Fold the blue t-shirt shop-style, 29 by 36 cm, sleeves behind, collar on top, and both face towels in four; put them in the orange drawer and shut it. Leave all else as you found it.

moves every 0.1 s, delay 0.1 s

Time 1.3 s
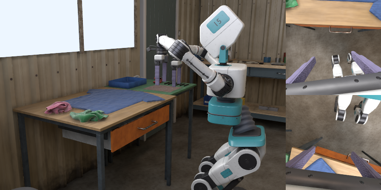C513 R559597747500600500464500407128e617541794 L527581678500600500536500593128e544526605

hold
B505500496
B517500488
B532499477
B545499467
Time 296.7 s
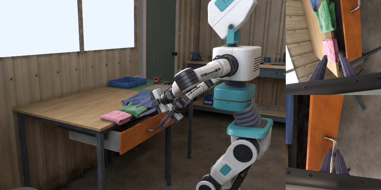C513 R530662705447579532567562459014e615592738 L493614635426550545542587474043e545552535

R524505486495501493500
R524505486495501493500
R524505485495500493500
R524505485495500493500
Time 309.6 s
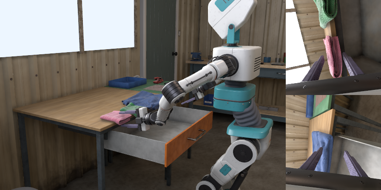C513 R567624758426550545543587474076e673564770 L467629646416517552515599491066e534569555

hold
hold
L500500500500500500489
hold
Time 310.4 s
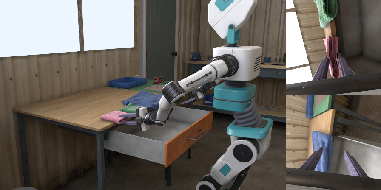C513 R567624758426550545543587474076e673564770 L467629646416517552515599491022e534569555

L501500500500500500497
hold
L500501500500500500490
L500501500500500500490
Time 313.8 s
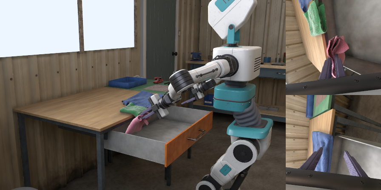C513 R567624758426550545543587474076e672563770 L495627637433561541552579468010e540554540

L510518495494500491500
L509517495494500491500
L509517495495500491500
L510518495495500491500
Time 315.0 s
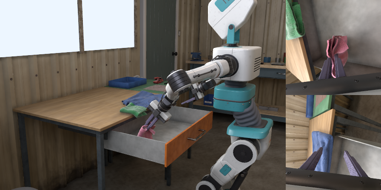C513 R567624758426550545543587474076e672563770 L503640633448579532567561459010e538555543

hold
hold
hold
hold
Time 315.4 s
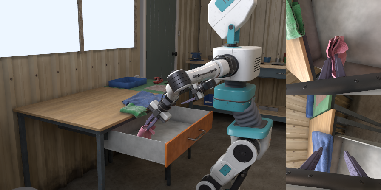C513 R567624758426550545543587474076e672563770 L503640633448579532567561459010e538555543

hold
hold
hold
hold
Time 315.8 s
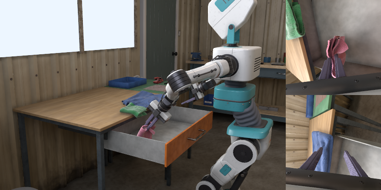C513 R567624758426550545543587474076e672563770 L503640633448579532567561459010e538555543

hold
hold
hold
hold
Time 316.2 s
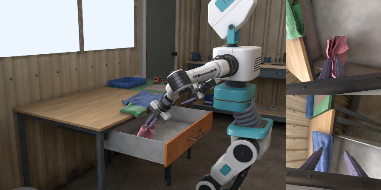C513 R567624758426550545543587474076e672563770 L503640633448579532567561459010e538555543

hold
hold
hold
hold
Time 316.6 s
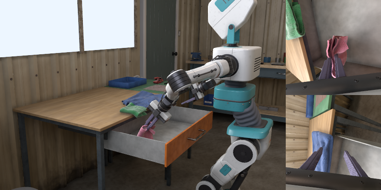C513 R567624758426550545543587474076e672563770 L503640633448579532567561459010e538555543

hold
L505506497499500499500
L510512494498500498500e498498501
L512514492498500497500e499499501
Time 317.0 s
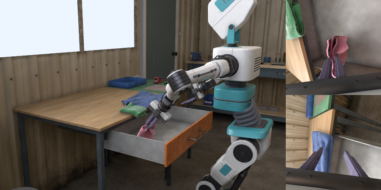C513 R567624758426550545543587474076e672563770 L504642632448580531568560458010e538555543

L511513493498500497500
L512513493498500497500
L512513493498500497500
L513514492497500496500
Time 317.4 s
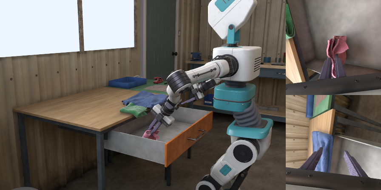C513 R567624758426550545543587474076e672563770 L509648629451582530570557457010e538556543

L513515492497500495500
L513515492497500494500
L514515491497500494500
L514515491496500494500
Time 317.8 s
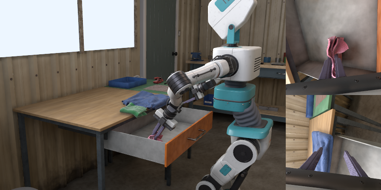C513 R567624758426550545543587474076e672563770 L515654625457587526574550455010e538557543

L513515492496500494500
L512515493495500492500
L510515494495500491500
L508514495495500491500
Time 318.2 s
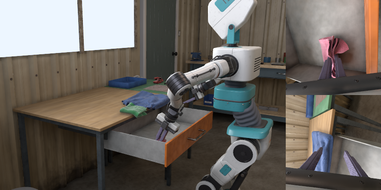C513 R567624758426550545543587474076e672563770 L520661622466592520578539452010e537558546

L508513495495500491500
L506510497495500493500
L503507499496500495500
L502506499497500496500
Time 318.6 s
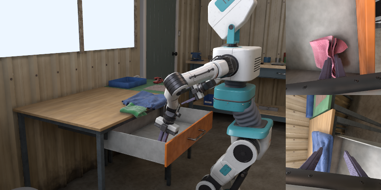C513 R567624758426550545543587474076e672563770 L523666620477596514582527449010e534559549

L502506499498500496500
L501504499499500497500
hold
hold
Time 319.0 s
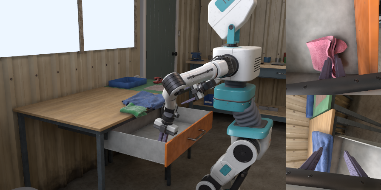C513 R567624758426550545543587474076e672563770 L524668620481597512583523449011e533559550

L501501499499500498508
L502501498498500498510
L503500498498500498507
L503500498498500497507
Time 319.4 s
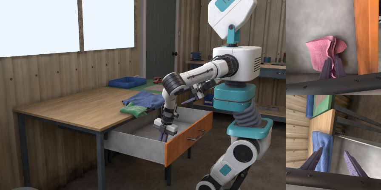C513 R567624758426550545543587474076e672563770 L524668619482598510583521449021e533559551

L502499499499500497500
L502499499499500497513
L503499499498500498500
L503499499498500498500
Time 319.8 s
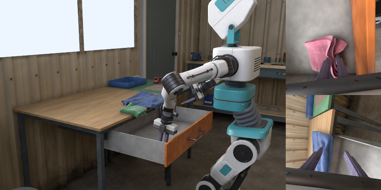C513 R567624758426550545543587474076e672563770 L525668619486599508584516448030e533559551

L505498497498500497500
L506496496498500496500
L507495496498500496500
L507495496498500496500
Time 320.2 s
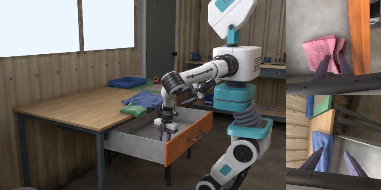C513 R567624758426550545543587474076e672563770 L528666617491599505585510448034e533558551

L507496496497500496500
L506495496497500496500e498496502
L504489498499500498500e500491497
L501483499501500501500
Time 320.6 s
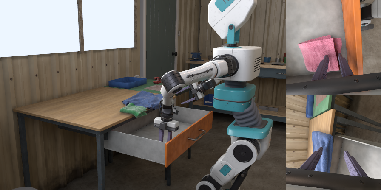C513 R567624758426550545543587474076e672563770 L530664616497600502585504448034e532555551

L500481499501500502500
L498479501501500503513
L491473511504500507500
L484467522507500511526
